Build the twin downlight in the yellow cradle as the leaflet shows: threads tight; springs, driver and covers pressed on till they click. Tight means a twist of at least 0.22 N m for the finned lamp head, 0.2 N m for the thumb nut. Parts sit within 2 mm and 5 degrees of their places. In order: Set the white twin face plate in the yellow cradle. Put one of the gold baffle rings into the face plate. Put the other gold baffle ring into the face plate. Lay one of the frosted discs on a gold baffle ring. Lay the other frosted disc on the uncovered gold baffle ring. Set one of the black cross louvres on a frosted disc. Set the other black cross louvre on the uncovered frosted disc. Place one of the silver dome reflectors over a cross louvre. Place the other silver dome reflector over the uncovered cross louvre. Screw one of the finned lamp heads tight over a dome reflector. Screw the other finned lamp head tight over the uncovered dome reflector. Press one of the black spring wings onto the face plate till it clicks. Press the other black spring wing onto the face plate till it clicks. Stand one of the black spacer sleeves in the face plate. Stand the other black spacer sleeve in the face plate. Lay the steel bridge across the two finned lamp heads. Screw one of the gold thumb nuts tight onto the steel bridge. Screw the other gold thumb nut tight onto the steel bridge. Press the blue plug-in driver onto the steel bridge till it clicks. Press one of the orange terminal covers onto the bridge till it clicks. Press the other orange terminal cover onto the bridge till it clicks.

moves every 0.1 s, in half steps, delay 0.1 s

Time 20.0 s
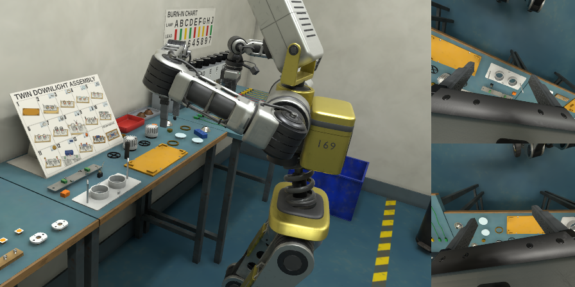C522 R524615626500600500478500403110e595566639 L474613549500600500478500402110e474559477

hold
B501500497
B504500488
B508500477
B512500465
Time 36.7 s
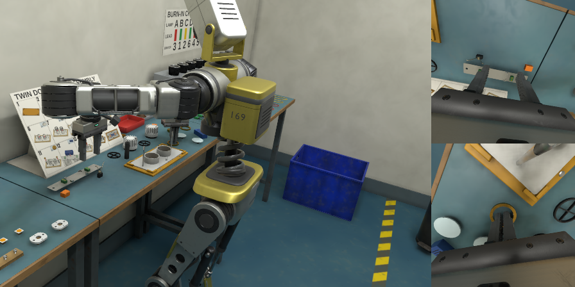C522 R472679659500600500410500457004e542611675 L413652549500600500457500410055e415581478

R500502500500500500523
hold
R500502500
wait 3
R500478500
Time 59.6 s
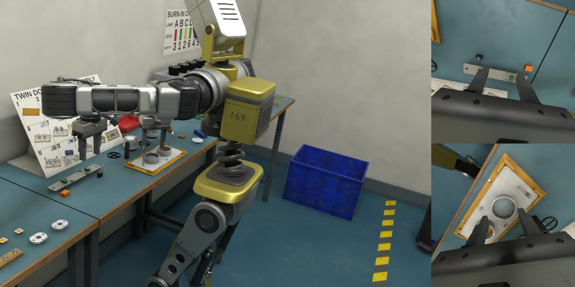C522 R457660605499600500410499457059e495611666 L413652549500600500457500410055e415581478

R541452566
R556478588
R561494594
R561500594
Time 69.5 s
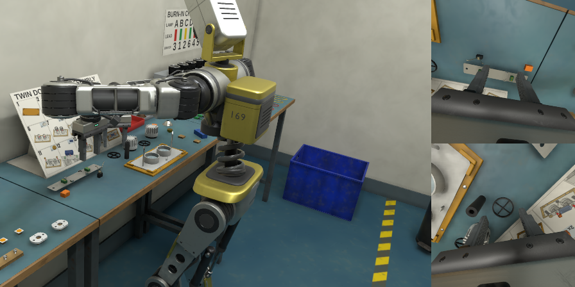C522 R419671613500600500410500457062e478609654 L413652549500600500457500410055e415581478

R500536500
R500526500
R500516500
R500508500
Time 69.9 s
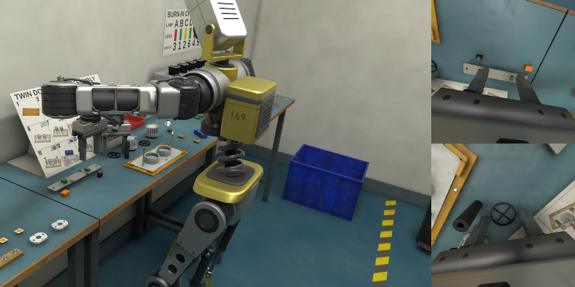C522 R418678613500600500410500457062e478613652 L413652549500600500457500410055e415581478

hold
hold
R500500500500500500460
R500500500500500500460
R500500500500500500460
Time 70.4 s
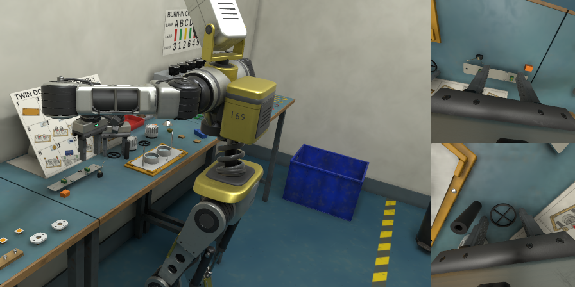C522 R418679613500600500410500457062e478613652 L413652549500600500457500410055e415581478

R500500500500500500490
R500500500500500500490
R500500500500500500490
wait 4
R500474500
R500446500
R502418499
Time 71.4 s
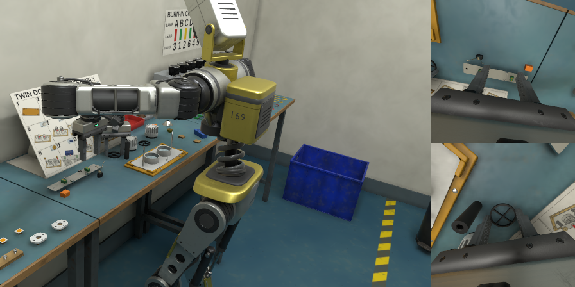C522 R419677613500600500410500457050e478612652 L413652549500600500457500410055e415581478

R510404498
R541416490
R577446483
R600480480
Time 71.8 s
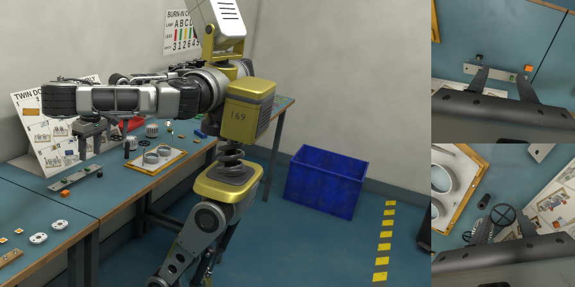C522 R422659612499600500410499457050e479605657 L412652549500600500457500410055e415581478

R610508478
R609520476
R598520476
R573526482499498498500
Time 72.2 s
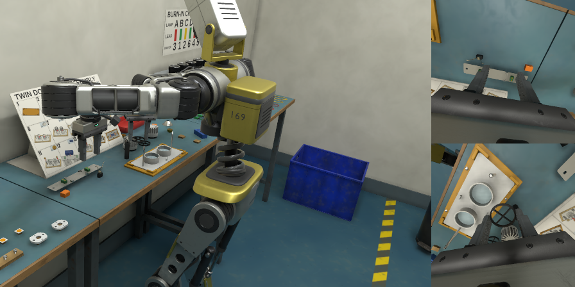C522 R445657607499600500410499457050e489607665 L413652549500600500457500410055e415581478

R548532490
R524534495
R509532496
R502520499
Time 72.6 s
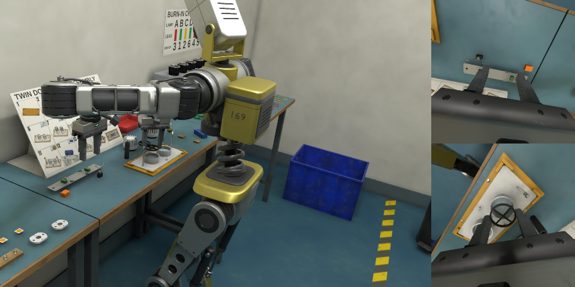C522 R456664605499600500410499456050e494611666 L413652549500600500457500410055e415581478

hold
hold
hold
R500508500
R500518500
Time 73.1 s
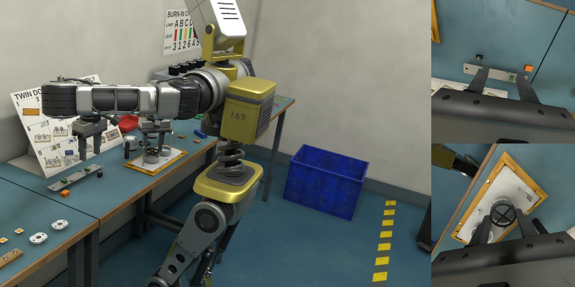C522 R456666604500600500410500456050e494612666 L413652549500600500457500410055e415581478

R500516500
R500510500
R500508500
R500510500
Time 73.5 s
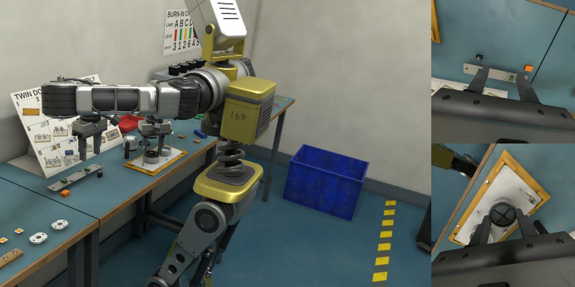C522 R456669604500600500410500456050e495613666 L413652549500600500457500410055e415581478

hold
hold
hold
R500502500500500500515
R500502500500500500509
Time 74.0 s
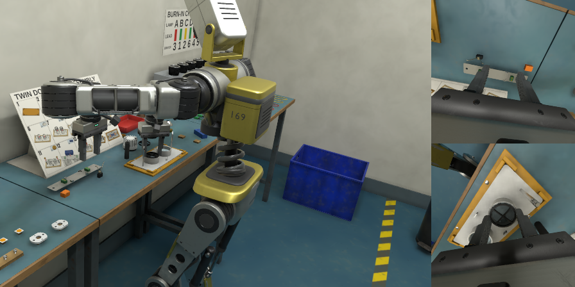C522 R456670605500600500410500456050e495613666 L413652549500600500457500410055e415581478

hold
hold
R499486503
R497462508
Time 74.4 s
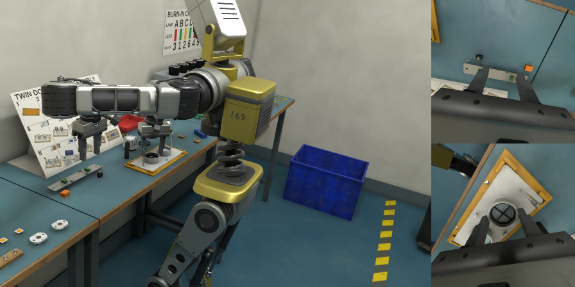C522 R456671605500600500410500456059e495613666 L413652549500600500457500410055e415581478

R491456532
R480470568
R472484593500502500503
R468492603
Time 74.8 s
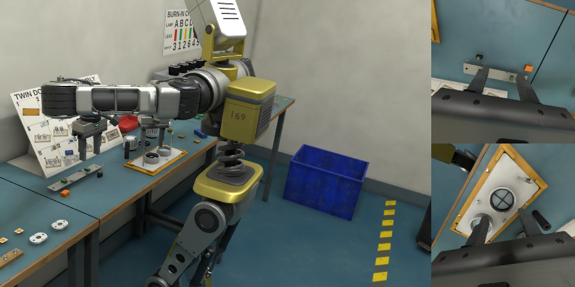C522 R454663612500600500410500456059e498608670 L413652549500600500457500410055e415581478

R466496606
R466496606
R470500598
R475510585502500499500
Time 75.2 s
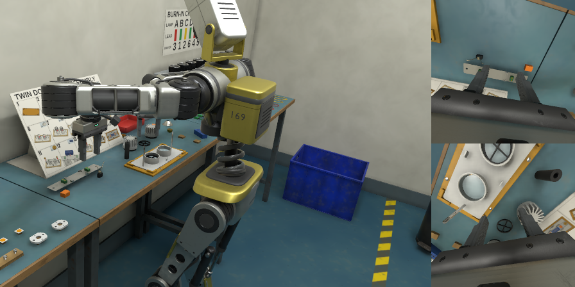C522 R448662632500600500410499457062e507602676 L413652549500600500457500410055e415581478

R482526563
R489540539
R494546517
R498542505
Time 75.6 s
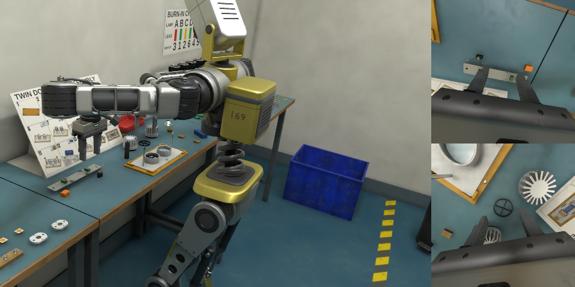C522 R443667649500600500410500457062e509602676 L413652549500600500457500410055e415581478

R499528503
R500512500
hold
hold
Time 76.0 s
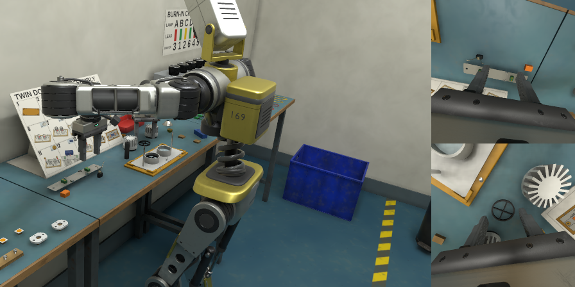C522 R442673650500600500410500457062e508605676 L413652549500600500457500410055e415581478

hold
R500512500
R500522500
R500524500
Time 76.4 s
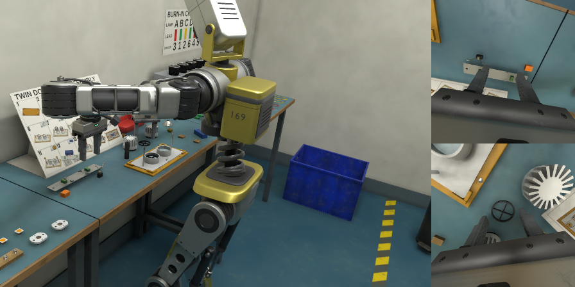C522 R443675650500600500410500457062e508605675 L413652549500600500457500410055e415581478

R500518500
R500512500
R500508500
hold
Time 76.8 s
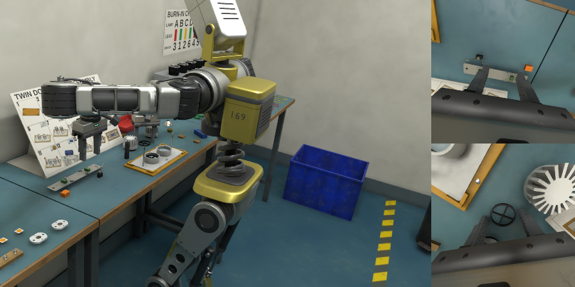C522 R442678650500600500410500457062e508607675 L413652549500600500457500410055e415581478

hold
R500498500498500501460
R500498500498500501460
R500500500500500500460
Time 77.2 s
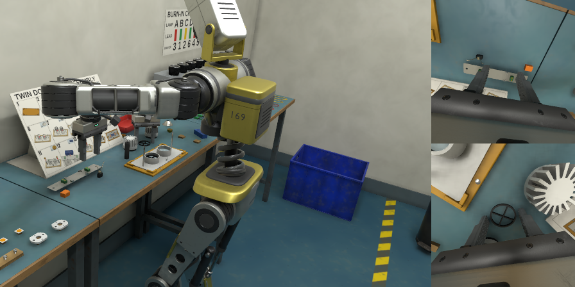C522 R442679650500600500410500457050e508607675 L413652549500600500457500410055e415581478

R500500500500498500490
R500500500500500500490
R500500500500500500490
hold
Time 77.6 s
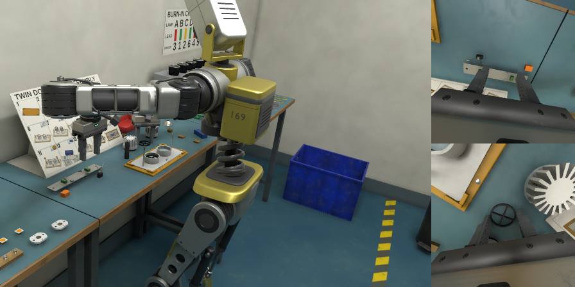C522 R442679650500600500410500456050e508607675 L413652549500600500457500410055e415581478

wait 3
R502474499
R506448493500502500500
R524436473500508500500
R547440449500516500500
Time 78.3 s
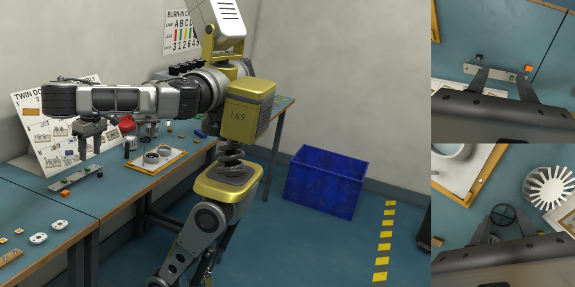C522 R443673649499600500410499457050e509605676 L413652549500600500457500410055e415581478

R562460433500522500500
R571484423499526498500
R571496423499524498500
R564498432499522498500
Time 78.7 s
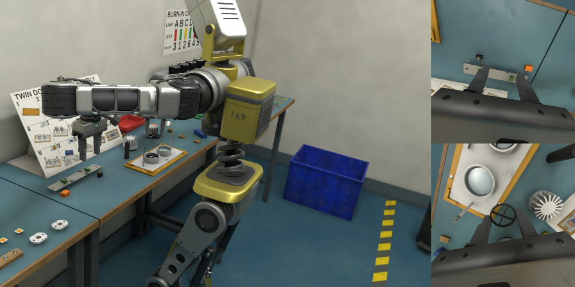C522 R455664635499600500404499471050e514603678 L413652549500600500457500410055e415581478

R546506452499516498500
R525514471500508500500
R510510487500504500500
R503504497
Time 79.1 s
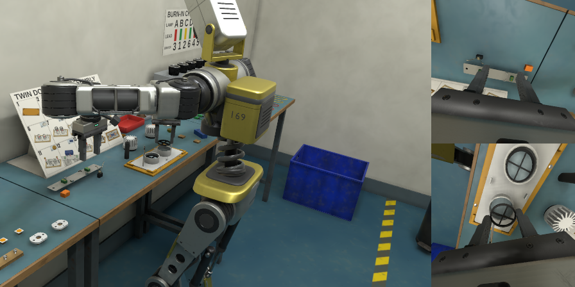C522 R466665625499600500402500482050e515606677 L413652549500600500457500410055e415581478

hold
R500500500
R500502500
R500510500
R500518500
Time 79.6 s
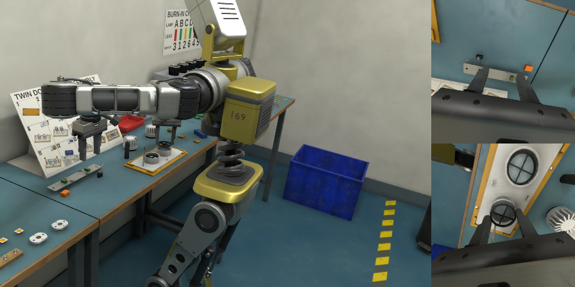C522 R466666624500600500401500483050e515606677 L413652549500600500457500410055e415581478

R500516500
R500510500
R500508500
R500510500
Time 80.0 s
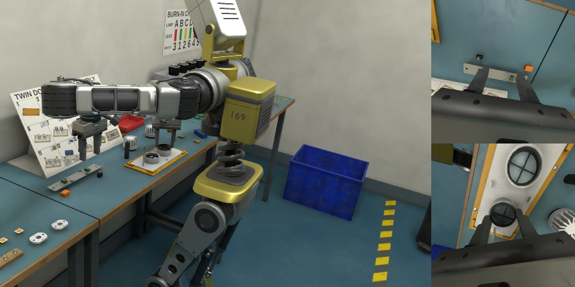C522 R466669624500600500401500483050e515607676 L413652549500600500457500410055e415581478

hold
hold
hold
R500500500500500500514
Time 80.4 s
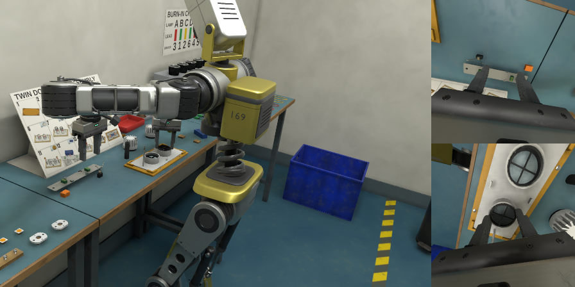C522 R466670624500600500401500483050e516608676 L413652549500600500457500410055e415581478

R500500500500500500509
hold
hold
R500486500
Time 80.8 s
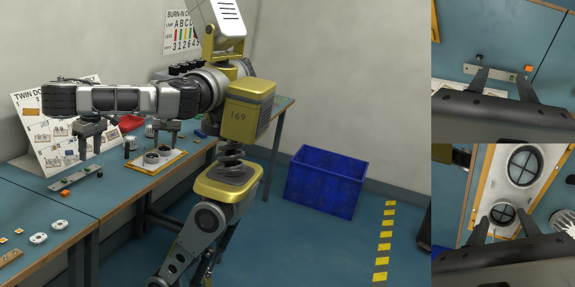C522 R466670624500600500401500483059e516608676 L413652549500600500457500410055e415581478

R500462500
R500434504
R499408513
R499418541500500500503
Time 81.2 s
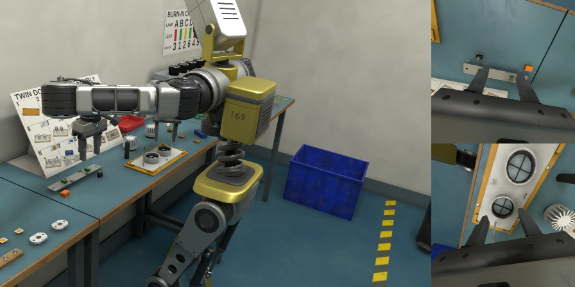C522 R466659625500600500401500483059e515605677 L413652549500600500457500410055e415581478

R497458579
R492494606
R492514615
R492524617
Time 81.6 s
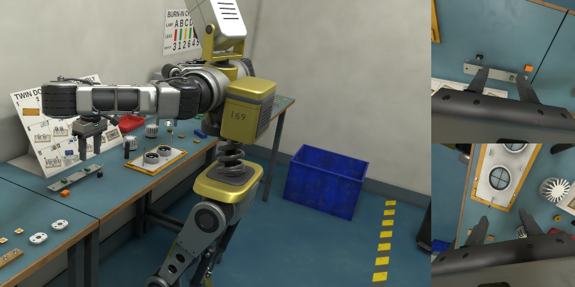C522 R465652643499600500401499483062e524597681 L413652549500600500457500410055e415581478

R492526617500500500500
R492526617
R492526617
R494526616
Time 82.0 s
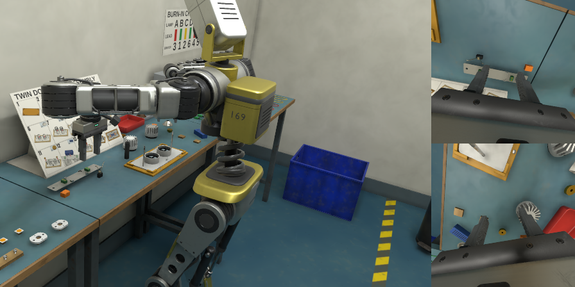C522 R463657668500600499401500483062e533594681 L413652549500600500457500410055e415581478

R492526617
R492526617
R492526615
R492526611
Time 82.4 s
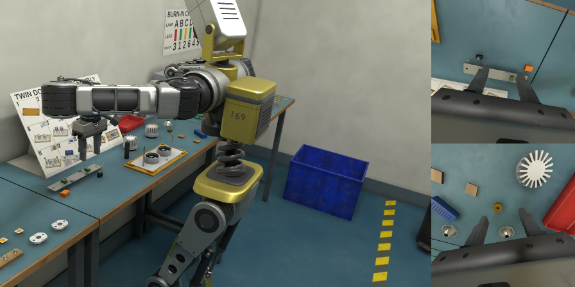C522 R462662691500600499401499483062e532595681 L413652549500600500457500410055e415581478

R490524605
R492524583
R494528550
R496524523
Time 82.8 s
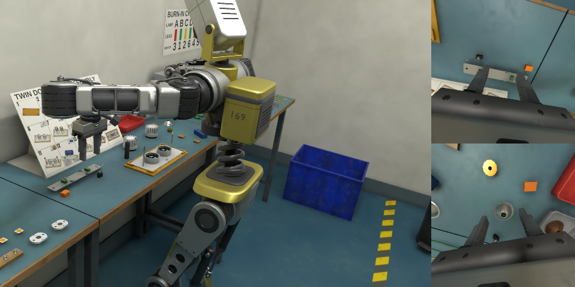C522 R461669714499600499401499483062e523598680 L412652549500600500457500410055e415581478

R498514507
hold
hold
hold
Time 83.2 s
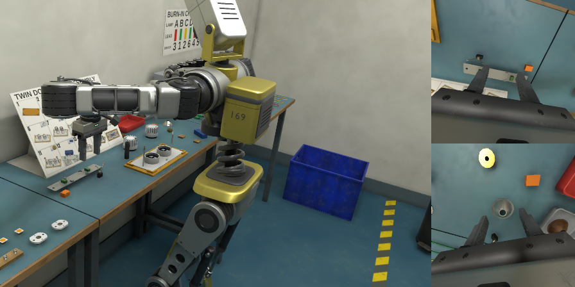C522 R460671716499600500401499483062e520600680 L413652549500600500457500410055e415581478

R499506498
R499512498
R499520498
R500524500
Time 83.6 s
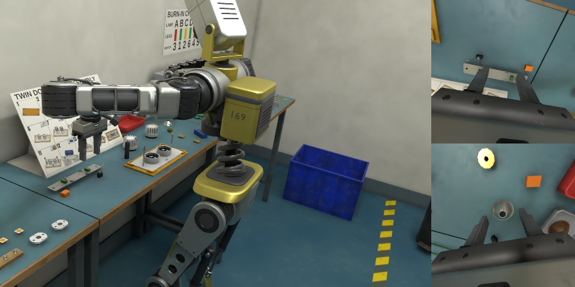C522 R460672716500600500401499483062e520600680 L413652549500600500457500410055e415581478

R500526500
R499524498
R499518498
R500512500
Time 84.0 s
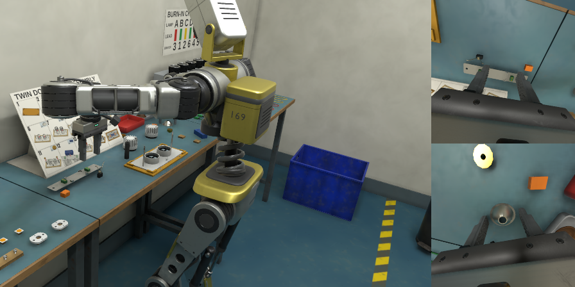C522 R460678716500600500401499483062e519602679 L413652549500600500457500410055e415581478

hold
hold
R500502500499500498460
R500502500500500500460
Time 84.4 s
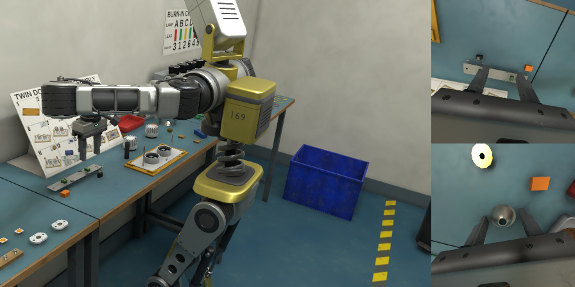C522 R460679716500600500401500483060e518603678 L413652549500600500457500410055e415581478

R497502499500500500460
R500500500500500500490
R500500500500500500490
R500500500500500500490
hold
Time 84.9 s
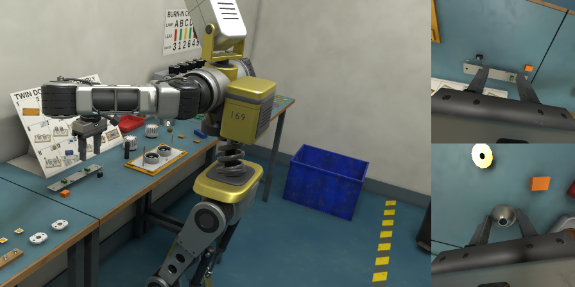C522 R460679716500600500401500483050e518603678 L413652549500600500457500410055e415581478

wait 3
R500474500
R500446496
R500426472
R498426441
